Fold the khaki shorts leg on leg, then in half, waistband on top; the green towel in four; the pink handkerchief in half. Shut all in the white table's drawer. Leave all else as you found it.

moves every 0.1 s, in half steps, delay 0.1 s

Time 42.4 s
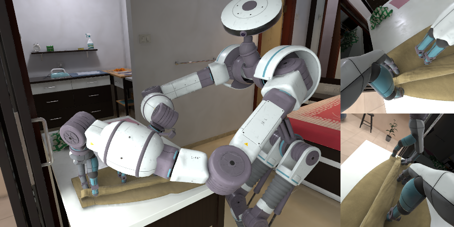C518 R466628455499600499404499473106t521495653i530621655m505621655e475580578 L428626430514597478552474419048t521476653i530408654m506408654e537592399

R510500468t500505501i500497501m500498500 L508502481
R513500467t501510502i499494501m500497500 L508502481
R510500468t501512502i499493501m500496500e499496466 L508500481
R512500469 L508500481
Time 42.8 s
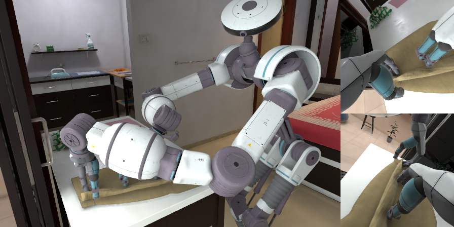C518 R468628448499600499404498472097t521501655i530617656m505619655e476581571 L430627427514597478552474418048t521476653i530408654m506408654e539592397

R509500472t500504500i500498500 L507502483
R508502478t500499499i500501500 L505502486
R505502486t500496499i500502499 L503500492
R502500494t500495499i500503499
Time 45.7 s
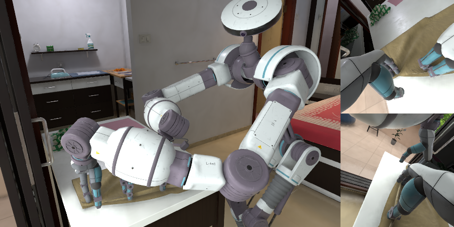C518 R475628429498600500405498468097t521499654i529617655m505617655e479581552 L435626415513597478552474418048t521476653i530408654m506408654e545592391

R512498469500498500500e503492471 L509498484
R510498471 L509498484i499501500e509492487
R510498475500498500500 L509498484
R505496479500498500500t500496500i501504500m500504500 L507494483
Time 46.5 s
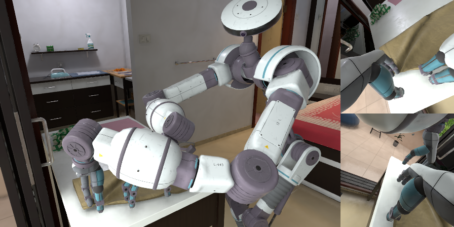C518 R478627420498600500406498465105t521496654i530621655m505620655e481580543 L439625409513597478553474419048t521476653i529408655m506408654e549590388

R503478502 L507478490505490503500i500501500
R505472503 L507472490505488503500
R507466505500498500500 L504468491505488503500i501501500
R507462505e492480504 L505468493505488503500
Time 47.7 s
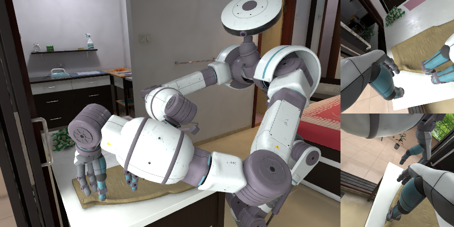C518 R481612422498600499408498462105t521495654i530621655m505621655e478573544 L441612405512598487567482428048t521476653i530408655m506408654e554588383

hold
hold
B496496505
B490490514
B483482524
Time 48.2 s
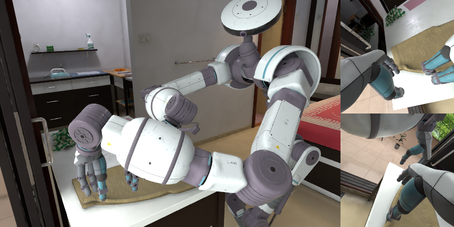C518 R482612421498600500408498461105t521495654i530621655m505621655e478573544 L442612405512598487567482428048t521476653i530408655m506408654e555588383

L505492503 B478475532
B473469539
B470465544
B468462547
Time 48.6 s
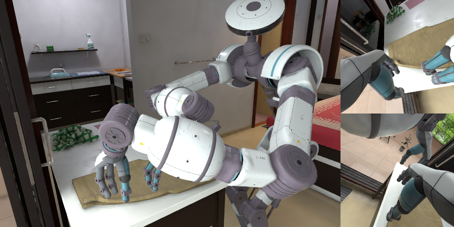C518 R500612422498600499412498453105t521495654i530621655m505621655e483573543 L461612401513598488574482435048t521476653i530408655m506408654e573588389

B467462548
B468463547
B470466543
B474470538
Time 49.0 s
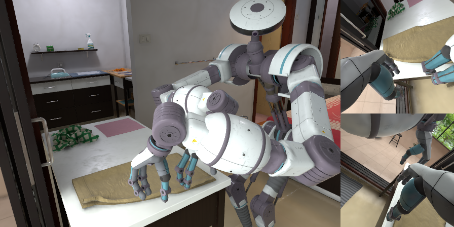C518 R524612425498600499419498441105t521495654i530621655m505621655e492573543 L489611400514598490582482445048t521476653i530408655m506408654e601588402

B479476531
B485483522
B491490513
hold
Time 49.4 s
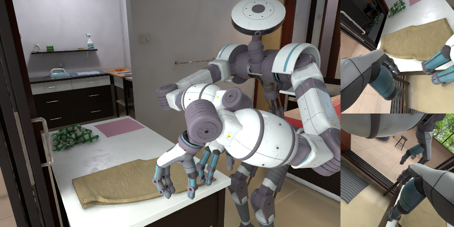C518 R538611429498600499424498435105t521495654i530621655m505621655e497573543 L505611401515598491586482452048t521476653i530408655m506408654e619588414

hold
hold
hold
hold
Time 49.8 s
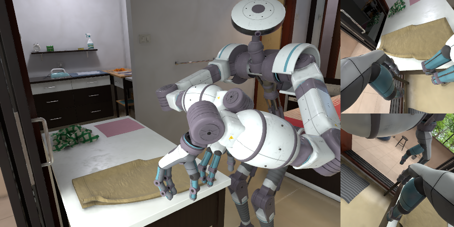C518 R538612428498600499424498435105t521495654i530621655m505621655e498573543 L505612400515598491586482452048t521476653i530408655m506408654e620588415

hold
hold
hold
hold
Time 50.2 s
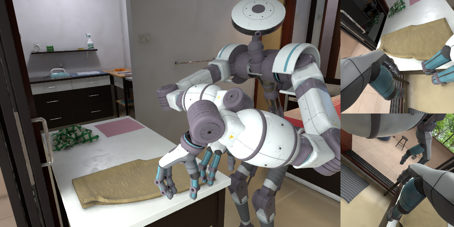C518 R539612429498600499424498435105t521495654i530621655m505621655e498573543 L506612401515598491586482452048t521476653i530408655m506408654e620588415

R496500502 L499500502
R493498507t501499500 L498498503500498500500
R484498516t501500500m500499500 L495496504
R477496523t500508501i499495501m500497500 L491496506502496501500i500499500
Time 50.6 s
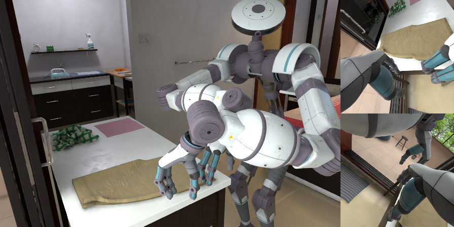C518 R538612429498600499424498435105t521495654i530621655m505621655e497573544 L505612401515598491586482453048t521476653i530408655m506408654e620588415

R467496531498498499500t500501500i500498500m500499500 L487496508502494501500
R459494535t500503500i500498500m500499500 L485496511502492501500m500499500
R451494544499498497500t500512501i500492501m500495500e466494557 L481494514502490501500
R442494550t500499499i500500499m500497500e463492564 L478494514503488502500t500501500i500499500
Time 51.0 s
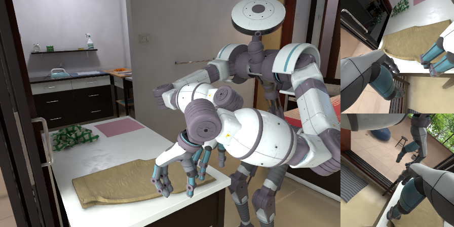C518 R530611435499600498425498434099t521499654i530618655m505619655e493573551 L503611403515599493588483456049t521476653i530408655m506408654e618589415

R431494554501498498500m501500500e462494576 L473494515503488502500m500499500
R424494557499498497500t500503500i500498500m500498500e465496583 L469494517503488502500t500502500i500498500m500499500
R420494557499498497500t500498500i500501500m500499500e465494585 L465494519503486502500
R420496557499498497500t500502500i500497500m500496500e469496583 L465496519503484502500t500502500m500498500
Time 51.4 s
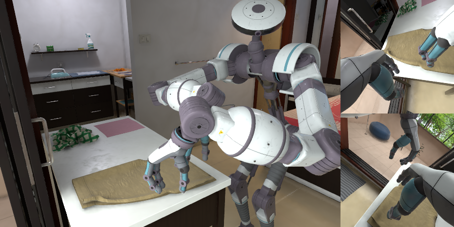C518 R516609446500600498426499433093t521502654i530615655m506616655e485572566 L497609406514599496592486464051t521478653i530406655m506406654e615589417

R419496551t500502500i500498500m500499500e474496580 L462496520503484502500
R418494545499498497500t501513501i500491501m500496500e478494577 L463494518502486504500i499499500
R420496542499496497500t500498500i500500499m500498500e482494572 L462496520502486504500
R421498538t500498499i500499499m500496500e485494567 L460498519503486502500t500502500i500498500m500499500
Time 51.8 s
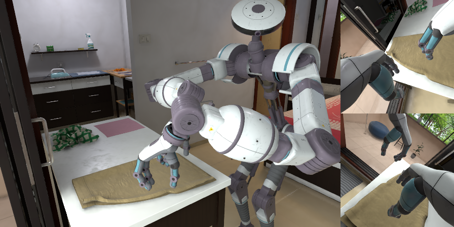C518 R500608456502600497427500432083t522508655i530610656m506613655e479571582 L489608410512599500596488474054t521479653i530405655m506405654e610590418

R423500534498498499500t499496499i500500499e488494560 L458498519503486502500
R422498529498498499500t500499499i500496500m500497500e491494552 L458498519503484502500m500499500
R425500524499498497500t500502499e493496546 L458502522503484502500
R424498518499498497500t500503500i500497500m500497500e494494537 L455500520502486504500
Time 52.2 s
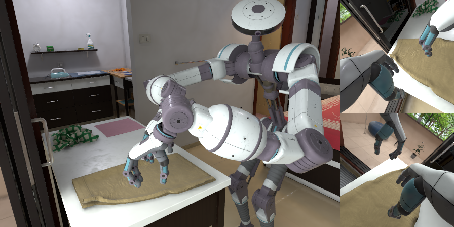C518 R484608462503600497429500430084t521504654i530609655m506609655e477570594 L481608414511599503598490484057t521480653i530404655m506404654e604590421

R422502514499498497500t500504500i500498500e496494531 L452502520502488504500
R419504512499496497500t500505500i500496500e496496527 L450504524502486501500
R412502508498496496500t501516500i500489500m500495499e498494520 L444500525502486501500
R409504505t500501500i500497500m500497500e498496513 L441504525502488501500
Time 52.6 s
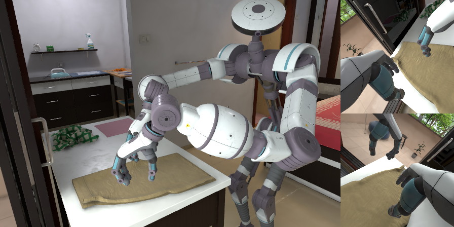C518 R468608465505600497430502428076t521509653i530605655m506607655e476568600 L471608418509599506599491493057t521481653i530404655m506404654e597590424

R405504500498496499500t500501500e499494502 L439504526502488504500
R405508498499496497500t499498500i500502500m500499500e499496494 L437508527503486502500
R404508495i500499500e500496486 L435508523502486504500
R405508493498498499500t500508500i500493500m500497500e501496481 L434508525501488503500
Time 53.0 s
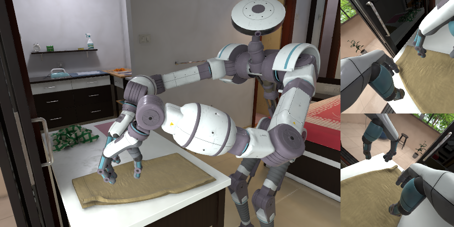C518 R449609465508600497432503427069t521513654i530602655m506604654e475567600 L458609423507599509600493502057t521481653i530404655m506404654e587589430

R409508491498496499500t500502500i500498500e501496474 L436510522501488503500
R411508488497496498500t500505500i500497500e503496468 L439508521502486501500
R418510485498496499500t501513498i500491499m500494499 L441510518502486501500
R424512484498498499500t500501500i500499500m500497500 L443510516502488504500
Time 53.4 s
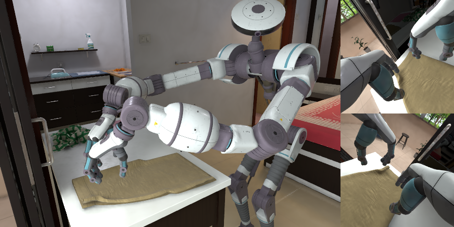C518 R431611462511599496434504425061t521518654i530598655m506601654e476566595 L445611428506599511599493511057t521481653i530404655m506404654e577587436

R434514484498498499500t500501500i500499500 L449514511502488504500
R440514481499498497500t499495500i500504500m500499500 L452514506501486503500
R451512479m500499500 L456514504502488501500
R460516477500498500500t500498500i500501500 L461516500502492501500
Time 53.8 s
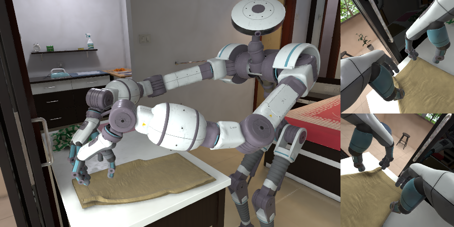C518 R418614459513599497436506423056t521521653i530596654m506598654e477566585 L434614429503599513598494520057t521481653i530404655m506404654e569584442

R466520479 L466520496499494502500
R470520480 L468522497499496502500
R475522483 L473526496
R479522485 L475524497499498502500
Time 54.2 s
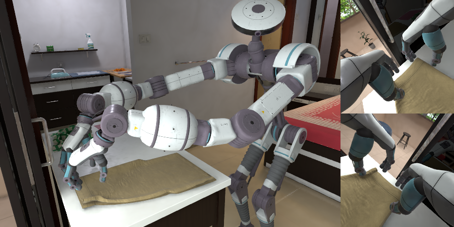C518 R411618455514599497437506423057t521519653i530597654m506597654e480566574 L428618429503599514597494523057t521481653i530404655m506404654e562580448

R482520490 L481524496
R487518494 L485520497499498502500
R492514494 L489516495500498500500
R493512495 L491512496500498500500
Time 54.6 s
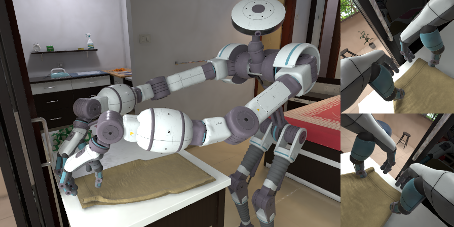C518 R408622453513599497437506423057t521519653i530597654m506597654e483566568 L424623428502599513597495524057t521481653i530404655m506404654e559579451

R496506495 L494510498
R497506498 L496506499
L498502499
hold
